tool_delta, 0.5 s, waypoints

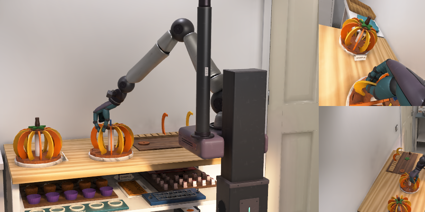R -258 492 2301, -1 100 -6, -92 1 40, 3, tips 15 38 124, 24 56 125, 7 56 125, -10 41 61, -22 40 56. Base. Camera 637, 0 17 99, 100 0 0

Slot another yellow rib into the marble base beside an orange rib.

R492501501500506500497t501505498i499498500m500498499r500500500l500500500 B500500500
